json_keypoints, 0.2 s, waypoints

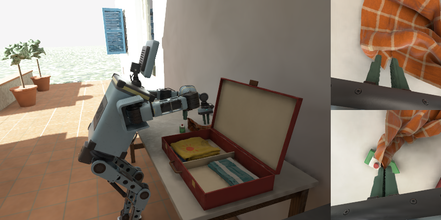R 492 14 909, 1 0 -100, 38 -93 1, 2. L 677 9 843, 1 -23 -97, -100 2 -2, 19. Base. Camera -127 -1388 1480, 30 90 -31, 95 -32 -3
{"right": {"points": [491.4, 14.1, 1028.6, 488.3, 23.7, 908.5, 496.5, 3.5, 908.7]}, "left": {"points": [676.1, 36.6, 959.9, 658.0, 9.7, 842.8, 697.0, 9.0, 843.4]}, "base": [0.0, 0.0, 0.000]}

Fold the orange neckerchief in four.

{"right": {"points": [491.8, 14.4, 1028.3, 489.1, 23.5, 908.2, 496.7, 4.4, 908.4]}, "left": {"points": [677.6, 40.0, 958.4, 656.9, 9.7, 841.9, 701.9, 8.9, 842.9]}, "base": [-0.3, -0.1, 0.000]}
